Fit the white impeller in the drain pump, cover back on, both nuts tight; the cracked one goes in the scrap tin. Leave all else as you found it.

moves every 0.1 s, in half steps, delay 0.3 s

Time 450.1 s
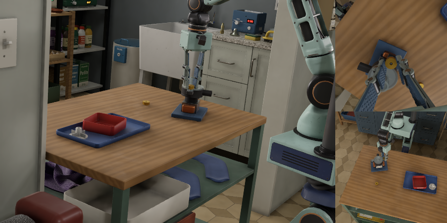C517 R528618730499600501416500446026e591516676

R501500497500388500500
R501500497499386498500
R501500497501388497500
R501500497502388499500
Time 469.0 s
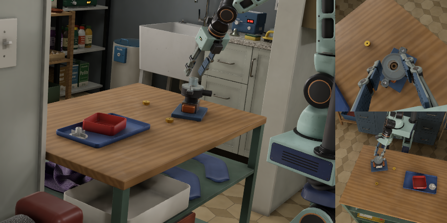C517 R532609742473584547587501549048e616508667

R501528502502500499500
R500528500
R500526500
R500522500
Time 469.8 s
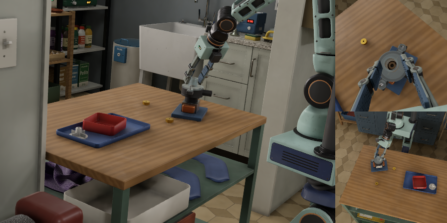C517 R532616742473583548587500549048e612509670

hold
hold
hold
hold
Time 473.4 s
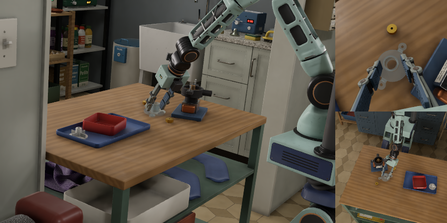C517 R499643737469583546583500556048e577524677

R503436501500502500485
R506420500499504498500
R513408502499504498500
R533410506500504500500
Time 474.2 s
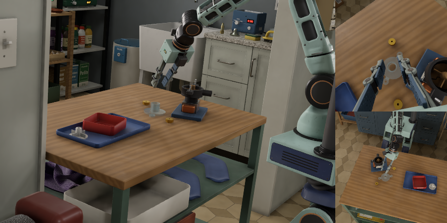C517 R503619738470583547584500554033e593515677

R586508512499504498500
R562512509499504498500
R540510508
R516506503
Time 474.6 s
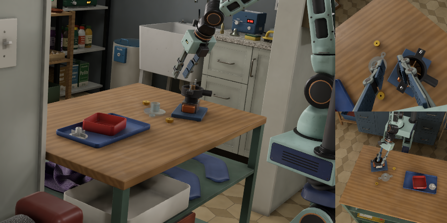C517 R522612741472583547586501551033e609510671

R504502501
R500500500
hold
hold
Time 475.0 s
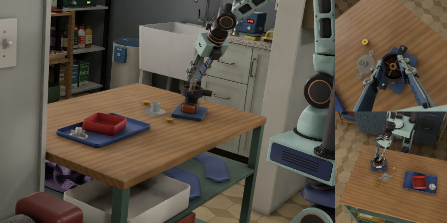C517 R532614742473584547587500550033e614509669

R500508500
R498516501
R498522501
R499522498
R499520498
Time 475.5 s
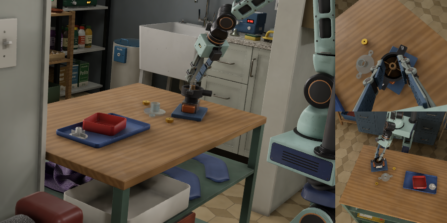C517 R532615742473584547587500549033e613509670

R500518500
hold
hold
R500500500
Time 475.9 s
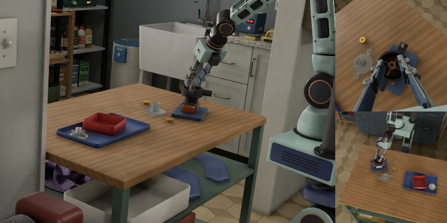C517 R532619742473584547587500549033e611509671

R500500500500500500467
hold
hold
hold
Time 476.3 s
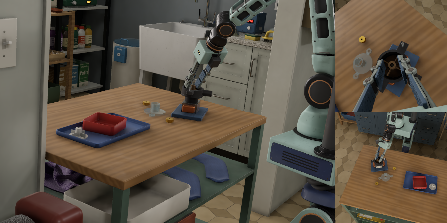C517 R532621742473584547587500549033e610509672

R500500500
hold
R500494500
R500484500
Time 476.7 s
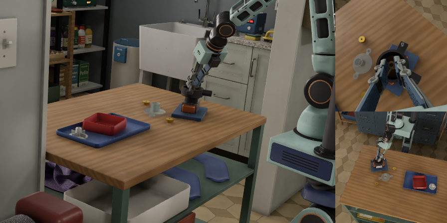C517 R532621742473584547587500549017e610509672

R500472500
R500458500503500501500
R499452498
R501446497
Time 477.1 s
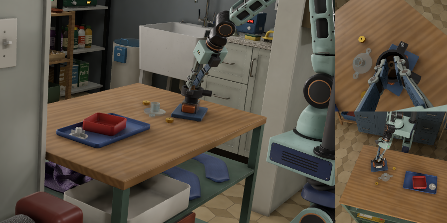C517 R532620742474585547587500549017e610509671

R503450497
R505472496
R501496502
R499504503
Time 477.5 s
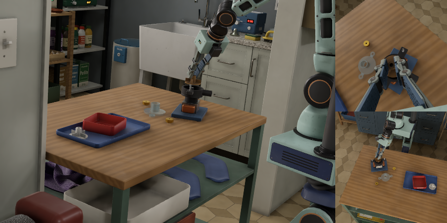C517 R532610742473583548587500550017e615508669

hold
hold
hold
R499490496
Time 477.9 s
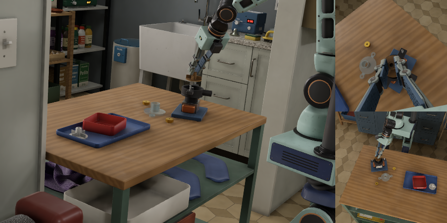C517 R532608742473584548587500549017e616508668

R493480492500498500500
R475480476499492498500
R457490457497488499500
R438502440497486499500
R430510432497484499500
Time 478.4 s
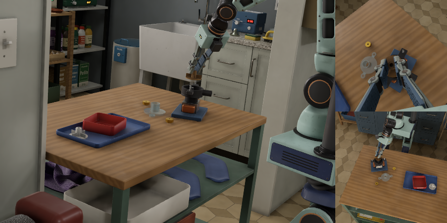C517 R531606741473584548587500550017e617508667

R426518429498480501500
R426522427498480501500
R426522427498480501500
R426524429500480500500
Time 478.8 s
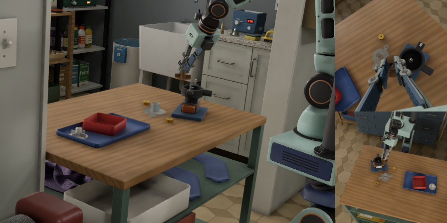C517 R519606730469585544581499558017e613508668

R426526429500480500500
R426528427498482501500
R429528431499482503500
R428528429499480503500
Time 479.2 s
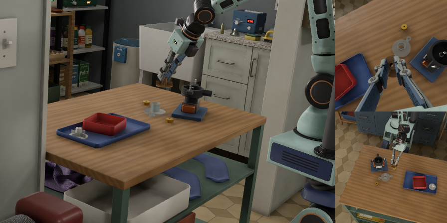C517 R503611714464585538572499570017e604510670

R428528429501480502500
R427530431501482502500
R426530429501480504500
R429530431501480504500e445528486
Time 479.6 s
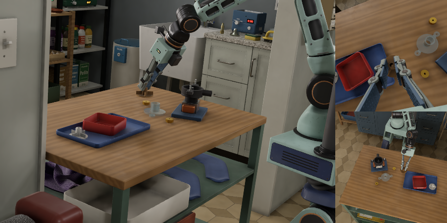C517 R487617699459585532561500579017e593514671

R435528435501482504500e448530483
R441526441501484502500e453530486
R456520455501488502500e466524492
R472512473499492503500e480514496
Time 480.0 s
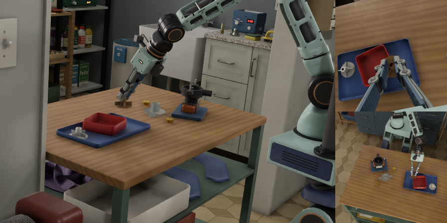C517 R471623684454584527549500587017e580521670

R487504487e491506499
hold
hold
hold
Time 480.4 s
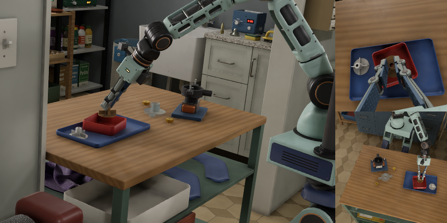C517 R462628674451584523542499591017e572526667

R501512502
R499522503
R499530503
R500532500
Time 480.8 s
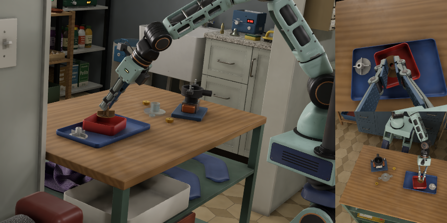C517 R461628673450584522541500591017e572526667

R500530500503500501500
R500528500
R499526498500500500500
R501522502
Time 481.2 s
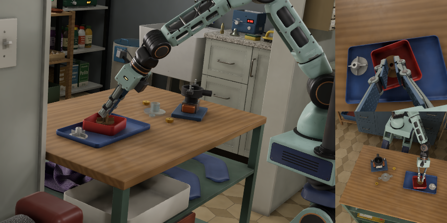C517 R461635674450584522541500591017e569528667

R501512502
hold
hold
R501502497500500500516
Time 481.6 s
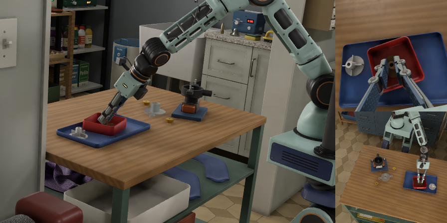C517 R461639674450583523541500591017e567530665

hold
hold
hold
R498496501
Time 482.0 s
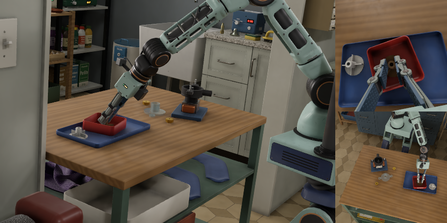C517 R461640673450583523541500591024e567530665

R498486501
R498472501
R493460492500498500500
R485458480500496500500
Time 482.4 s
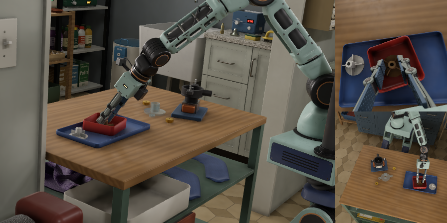C517 R461639674450583523541500591033e567530665

R464472455501492502500
R445492434501488502500
R437508424501488502500
R441514429501490502500
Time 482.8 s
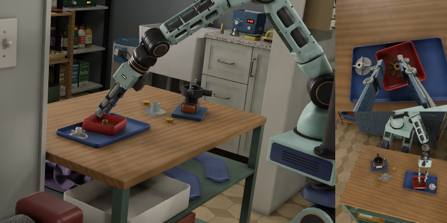C517 R458631671449583522539500592033e569528666

R457512447501492502500
R472510467501494502500
R487504485
hold
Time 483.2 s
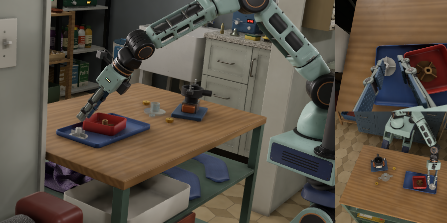C517 R446633655447583518532500595033e561536663

R500500500
hold
R500502500
R501508502
R501516502
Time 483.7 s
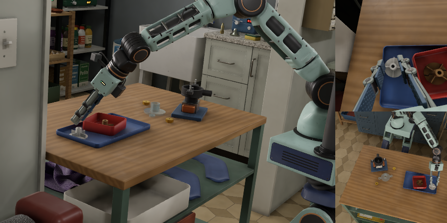C517 R443633652446582517530499595033e558539661

R500522500
R500522500
R500520500
R499518498
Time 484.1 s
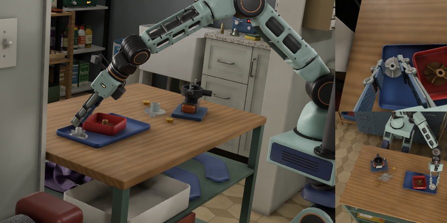C517 R443636652446582517530500595033e558539661

hold
hold
hold
R501500502500500500467
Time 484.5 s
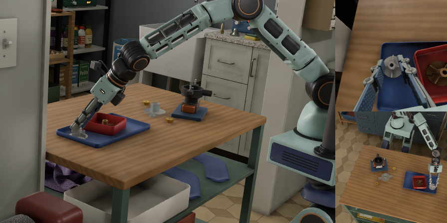C517 R443640652446582517530500595033e556541660

hold
hold
hold
hold
hold
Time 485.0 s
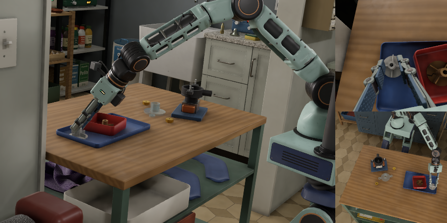C517 R443640652446582517530500595027e556541660

hold
hold
hold
hold
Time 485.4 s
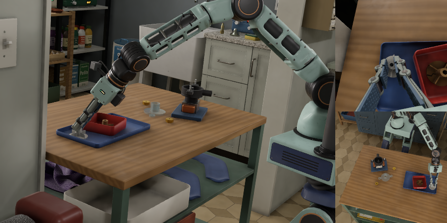C517 R443640652446582517530500595016e556541660

R500486500
R503468501
R515446514500506500500
R530432528497512499500
R547430548499516496500
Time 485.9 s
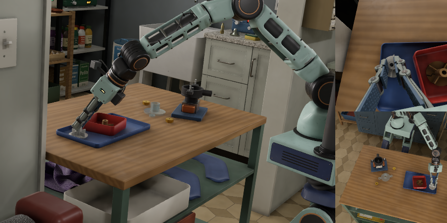C517 R443638653446582517530500595016e556541660

R560440562499516496500
R567454569499516496500
R570462572499518496500
R570468572499518496500
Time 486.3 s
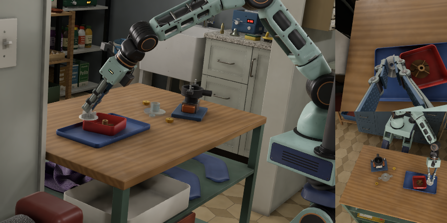C517 R451624660448583521538500592016e564532663

R572470573499518498500
R573474575499518498500
R575476576501518497500
R573480575501518497500
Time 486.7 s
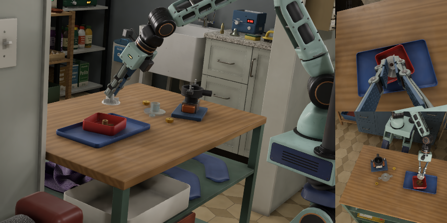C517 R466616676452584526549501587016e577522667

R575482576499518498500
R575484576499518498500
R576484578501518497500
R575486576501518497500
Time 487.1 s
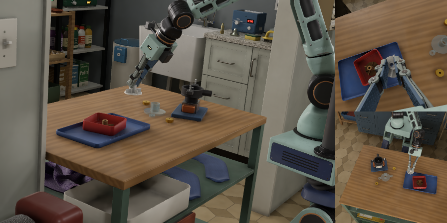C517 R482611692456584532560501580016e591515669

R576488578502518499500
R575492576502518499500
R575492576502516499500
R576494578502518499500
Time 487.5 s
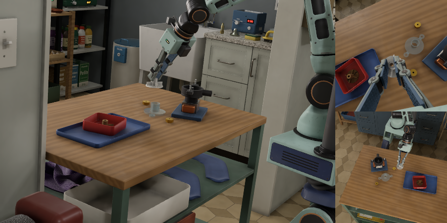C517 R497608706461584537569500572016e602511669

R576496578503518501500
R573502577503516501500
R573506575503516501500
R560514560503514501500
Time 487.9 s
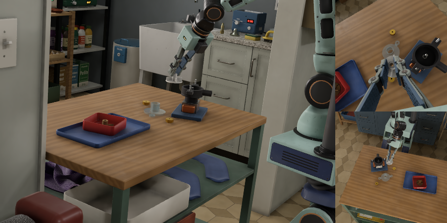C517 R516607725466584543579500562016e612509668

R547522546502512499500
R525526525502510499500
R509526508
R500516500
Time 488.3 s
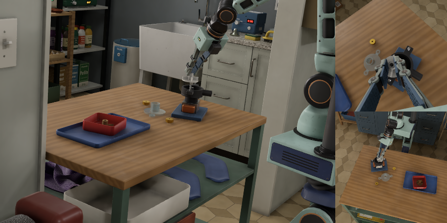C517 R530609740470582548585500553016e617508667

R499506498500502500500
hold
hold
R498508501
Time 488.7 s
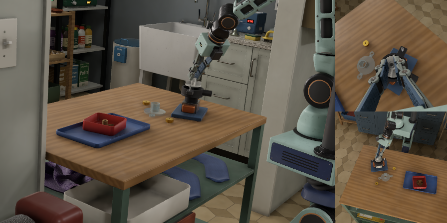C517 R532613742472582549587500550016e615508668

R500516500
R500520500
R500520500
R500522500
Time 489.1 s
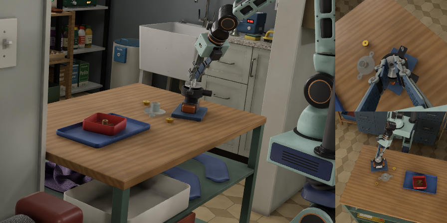C517 R532614742472582549587500549016e614508669

R500524500
R500520500
hold
hold
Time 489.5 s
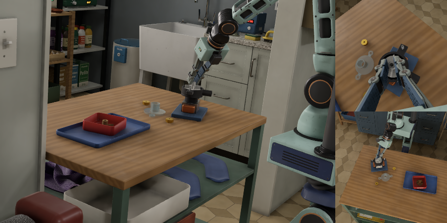C517 R532617742472582550587500549016e612509670

hold
R501520502
R501526502
R500530500
R500530500
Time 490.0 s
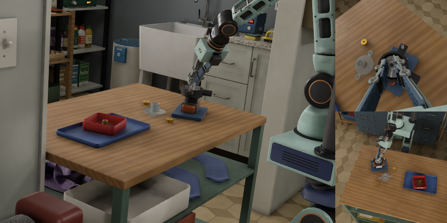C517 R532618742472582550587500549016e612509670

R498530501
R500530500
R501532502497500499500
hold
